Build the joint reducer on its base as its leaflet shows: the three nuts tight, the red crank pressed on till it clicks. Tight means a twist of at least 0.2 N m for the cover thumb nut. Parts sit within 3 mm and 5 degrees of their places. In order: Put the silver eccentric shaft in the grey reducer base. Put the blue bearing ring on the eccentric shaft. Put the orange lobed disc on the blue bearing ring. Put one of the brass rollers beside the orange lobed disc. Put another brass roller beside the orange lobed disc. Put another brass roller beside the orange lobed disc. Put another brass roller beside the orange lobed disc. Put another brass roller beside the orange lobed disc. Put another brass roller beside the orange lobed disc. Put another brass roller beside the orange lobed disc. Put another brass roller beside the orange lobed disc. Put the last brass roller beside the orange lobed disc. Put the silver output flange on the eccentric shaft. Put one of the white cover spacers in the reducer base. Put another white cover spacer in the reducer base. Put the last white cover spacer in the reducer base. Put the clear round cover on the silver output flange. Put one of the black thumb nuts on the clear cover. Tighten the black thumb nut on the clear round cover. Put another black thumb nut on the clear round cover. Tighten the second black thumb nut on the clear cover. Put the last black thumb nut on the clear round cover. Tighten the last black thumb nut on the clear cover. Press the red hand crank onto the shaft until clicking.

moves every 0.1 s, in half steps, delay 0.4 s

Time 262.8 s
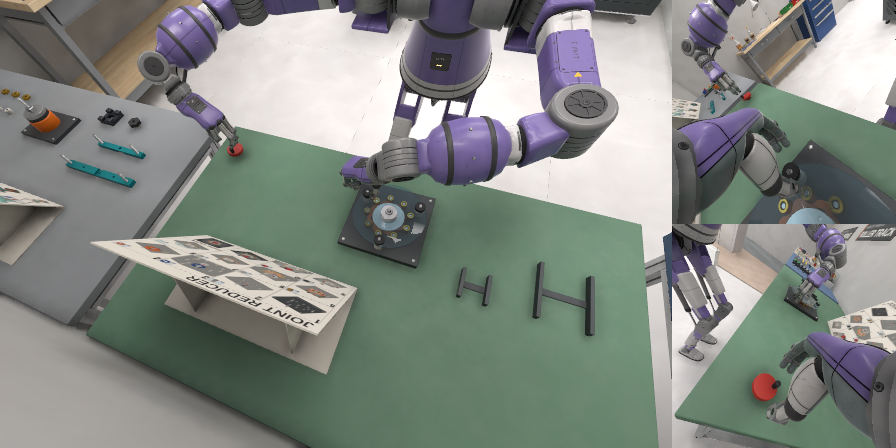C561 R406655408500600500586500449059t515510624i524584625m507583626r490540566e436594464 L505659361500600500576500435050t512487624i524423626m506423625r490460566e593600349

L537500543t503500501
L541500501t502505501
L526500467t501507501
L506500460
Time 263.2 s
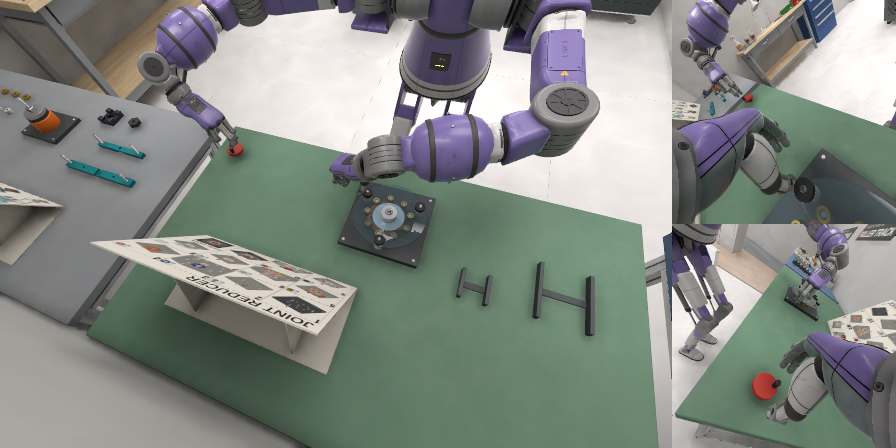C561 R406655408500600500586500449059t515510624i524584625m507583626r490540566e436594464 L498659364500600500576500435042t511479623i524423626m506423625r490460566e587599350

L493500468t497507500e492498501
Lt492511500
L496502483t488513501
Lt486515501
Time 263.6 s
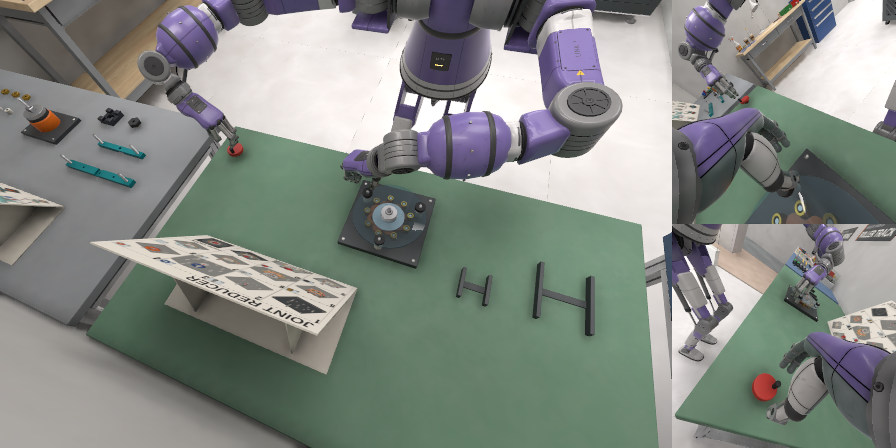C561 R406655408500600500586500449059t515510624i524584625m507583626r490540566e436594464 L506659366500600500576500435040t518478624i524423626m506423625r490460566e594599349

Lt484517501
Lt482518500
L503502481497490500500t485507501i500505500m500504500
L516502469497458500500t489499500i499504499m500502499
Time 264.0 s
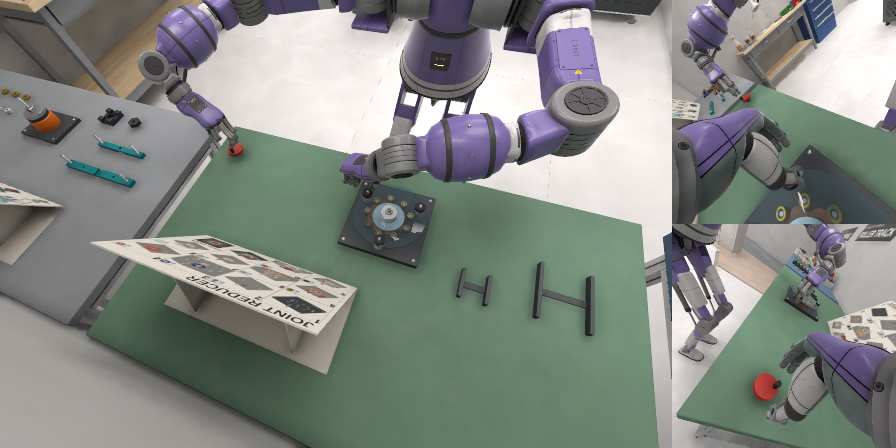C561 R406655408500600500586500449059t515510624i524584625m507583626r490540566e436594464 L505659364500600501576500435037t526475623i524423626m506423625r490460566e593599349

L524502463497432500500t491486497i499509498m500507498r500500498
L518500473499426502500t492505501i500501500m500502500r500501500e544446495
L505500497502432501500t497505501e520448499
L500500506500434500500r500500501e514488499
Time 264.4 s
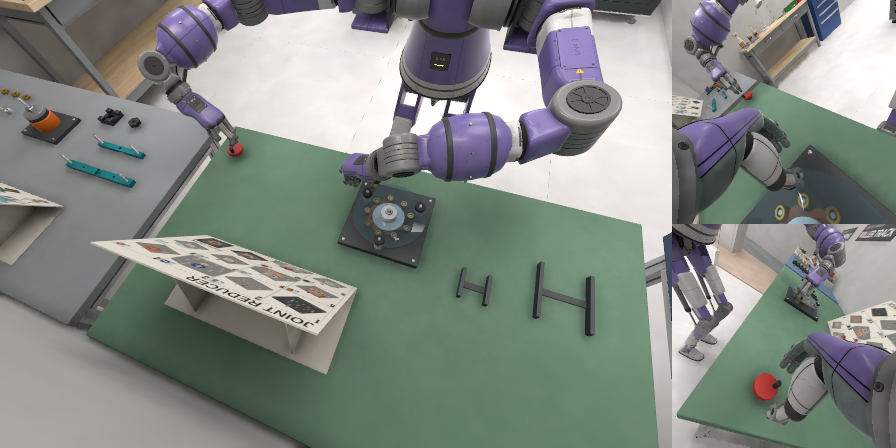C561 R406655408500600500586499449059t515510624i524584625m507583626r490540566e436594464 L505658364501600501578500438039t525477624i524424626m506423625r490460566e594598349

L500500503500430500500t499503500e513532500
L498498499500436503500t500498500i500502500m500503500
L497500497500460503500t500493499i500503500m500502500
Lt501486497i499507499m500505499r500500497
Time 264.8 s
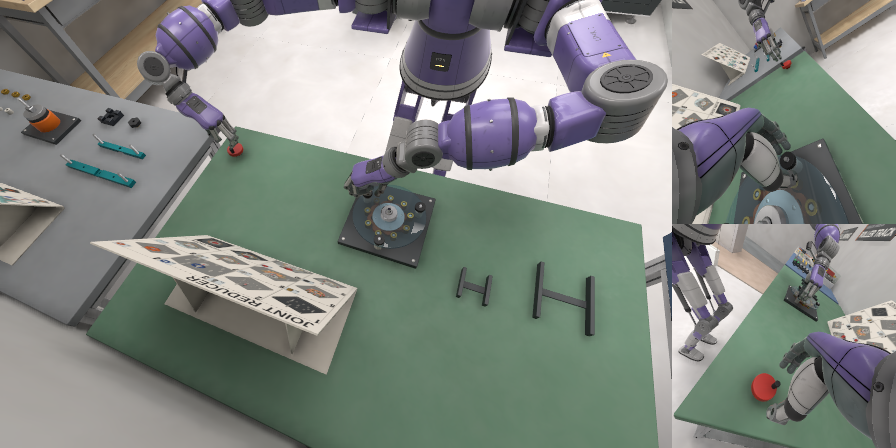C561 R406655408500600500586500449059t515510624i524584625m507583626r490540566e436594464 L509659359501600500599499489035t516477624i524428625m506427625r490460566e603589348

L500502500t500498500i500503500m500502500r500500501
Li500505500m500504501r500500501
Lt500504501m500503501
Li500505500m500505500
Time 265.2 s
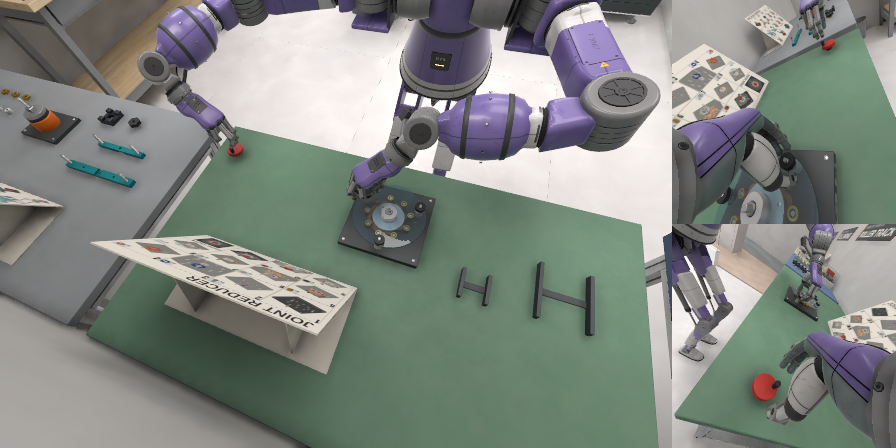C561 R406655408500600500586500449059t515510624i524584625m507583626r490540566e436594464 L509659359500600500597500525032t515477624i524429625m506429625r490460566e604594348

Lt500502500i500505500m500506500
Li500501500m500505500
Lt500497499i500502499m500501499
Lt501483496i499508497m500507496r500500498
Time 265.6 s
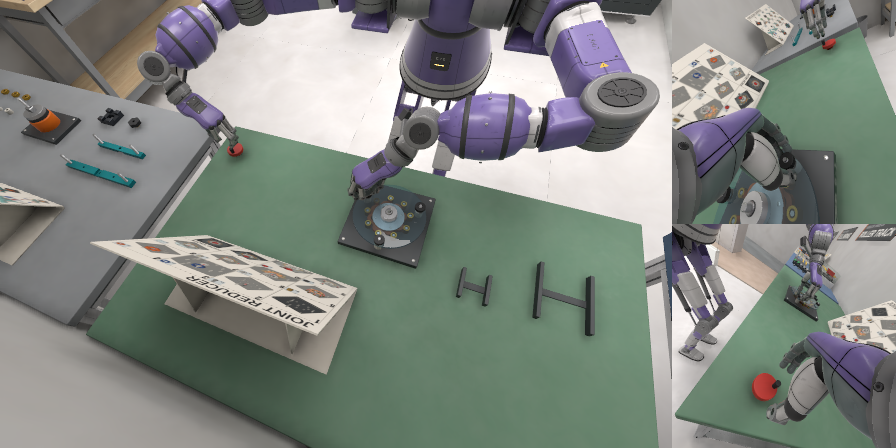C561 R406655408500600500586500449059t515510624i524584625m507583626r490540566e436594464 L509659359500600500597500525025t515475624i524435625m506434626r490460566e604594348

Lt503471491i498515495m499512494r500500497
Lt503468488i497518494m499516493
Lr500500497
L500500500500502500500t504469487i496519493m499516493r500500497
L500500500500510500500t505474490i497516494m499514494
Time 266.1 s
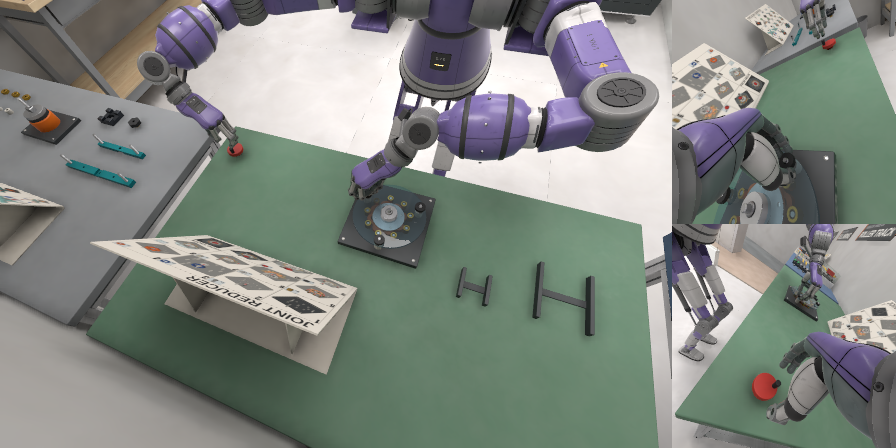C561 R406655408500600500586500449059t515510624i524584625m507583626r490540566e436594464 L508659359500600500597500525019t515471623i524437625m507437625r490460565e604594348

L500500500500520500500t504479492i498514495m500511495r500500497
L502500501500532500500t504476491i498515495m500512495
L502500501500542500500t503478492m500511495r500499497
L500500503500546500500t502475490i497517494m500512495r500499497
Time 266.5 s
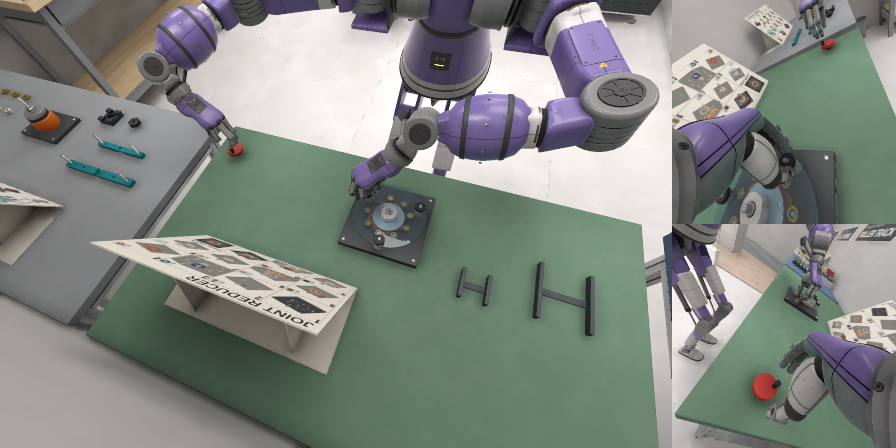C561 R406655408500600500586500449059t515510624i524584625m507583626r490540566e436594464 L508659359500600500597500524016t514469624i524438625m506438625r490460561e604594348

L500500503500548500500t501471488i497519492m500513494
L500500503500548500500t500470487i496520492m500513494r500499498
L502500504500542500500t498470487
L502500504500526500500r500498499
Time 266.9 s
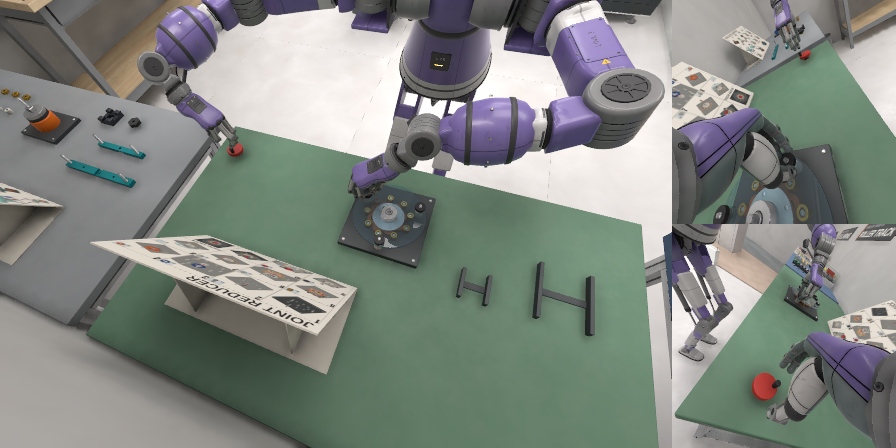C561 R406655408500600500586500449059t515510624i524584625m507583626r490540566e436594464 L508659359500600500600500499016t518470624i524437626m505440624r490459558e605592348

Lt496471487i497520492
hold
hold
L502500504501520498500t494471487
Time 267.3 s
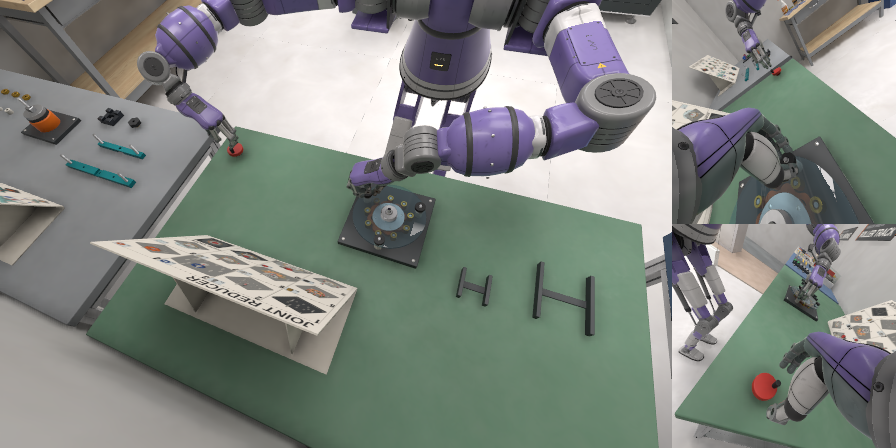C561 R406655408500600500586500449059t515510624i524584625m507583626r490540566e436594464 L508659359499600500595500468014t520469623i523438626m505441624r490458556e603595348

L502500504501540498500
L502500504500548500500
L502500504500548500500
L503500503500548497500t493471487e465510504
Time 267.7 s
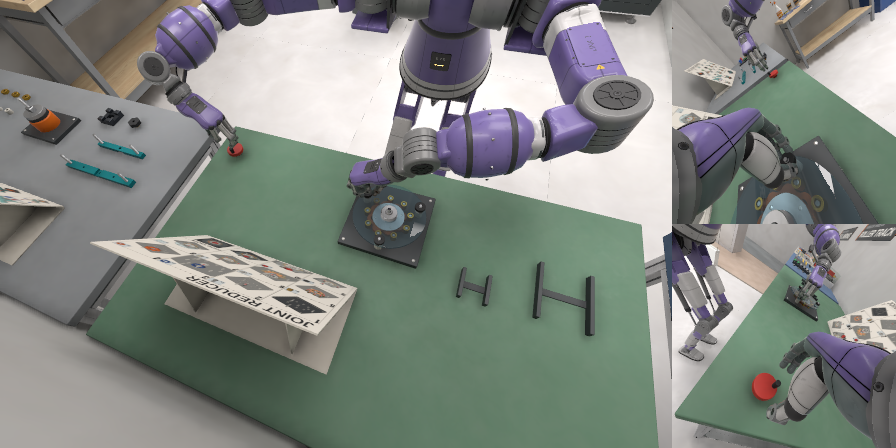C561 R406655408500600500586500449059t515510624i524584625m507583626r490540566e436594464 L508659359499600500594500466014t520468623i524438626m505441624r490457555e603595348

L503500503500546497500
L505500504500532500500
hold
Lt491471487m500511495
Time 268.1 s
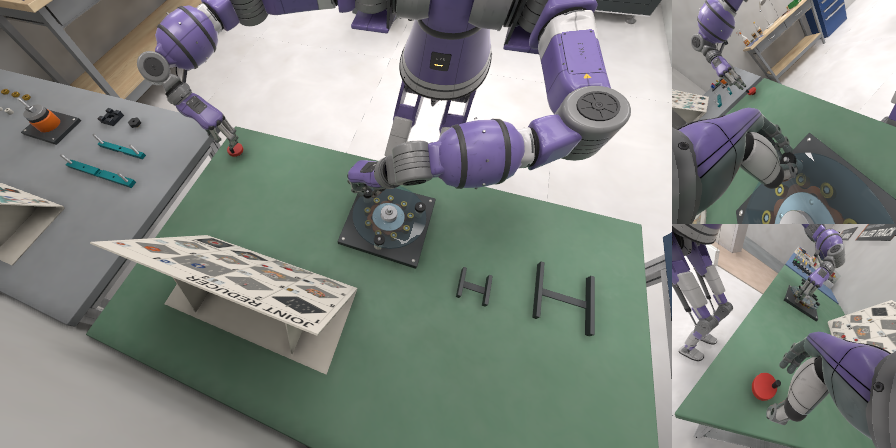C561 R406655408500600500586500449059t515510624i524584625m507583626r490540566e436594464 L508659359499600500578501437014t520468623i524438626m505441624r490457555e598600349

L505500504500502497500
hold
L505500504500504497500
L505500504498518499500t490471487
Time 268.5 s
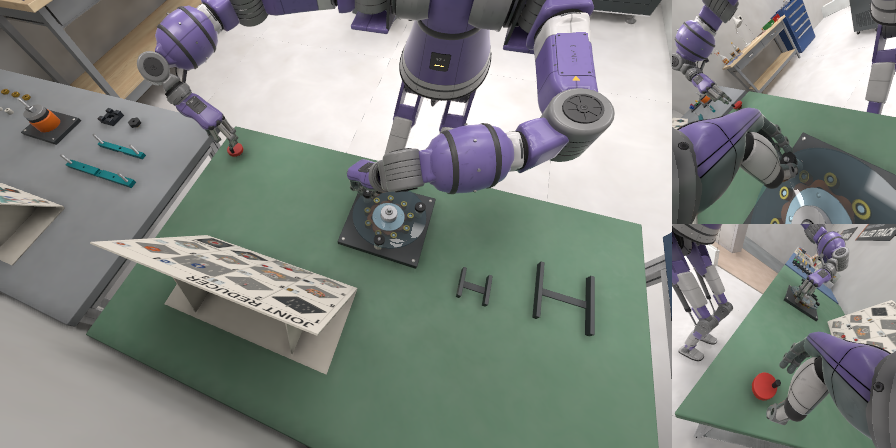C561 R406655408500600500586500449059t515510624i524584625m507583626r490540566e436594464 L508659358499600500565501424014t520468623i524437626m505442624r490457555e594602350

L503500503500532500500
L503500503501538498500
L503500503500540497500
L505500504498542499500e458496509
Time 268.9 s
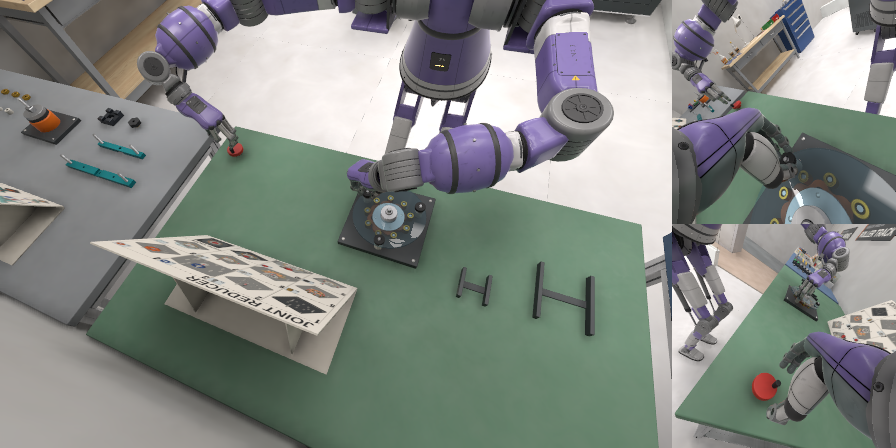C561 R406655408500600500586500449059t515510624i524584625m507583626r490540566e436594464 L508659359500600500564500423014t519468623i524437626m504441624r490457555e593602350

L505500504498538499500t489471487
L505500504500526497500
hold
L506500502
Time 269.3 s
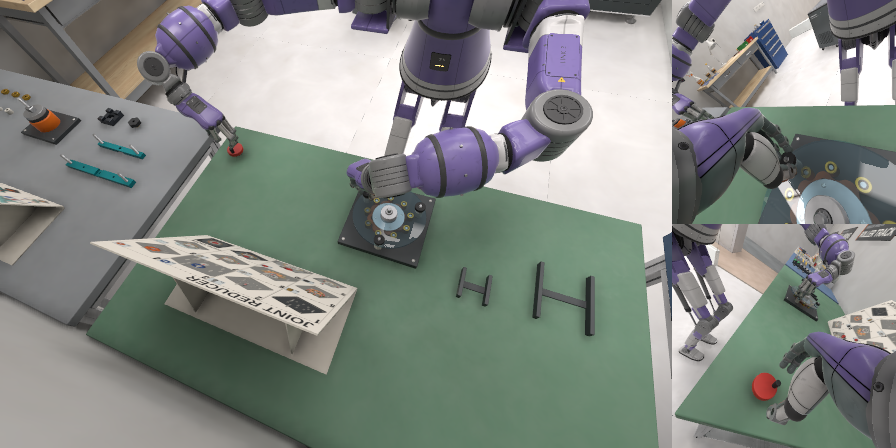C561 R406655408500600500586500449059t515510624i524584625m507583626r490540566e436594464 L508659358499600500542500409014t518468623i524437626m504442624r490457555e587603351

Lt496470487i496524491m502512495
Lt506487496i497518494m501507497
Lt503506503i500503499m499503499
Lt501516506i502494501m498500499
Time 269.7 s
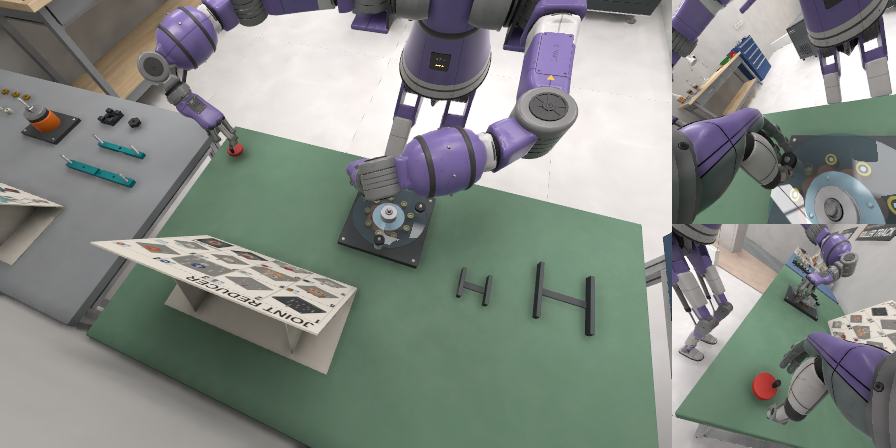C561 R406655408500600500586500449059t515510624i524584625m507583626r490540566e436594464 L507659359499600500529501404009t505465622i524438626m504444624r490457555e581602352

Lt501517506i501493501m499499499
Lt502517505i501494500m499499499
Lt502514504i500495500m499499499
Lt504518505i500494500m499494500r500501502
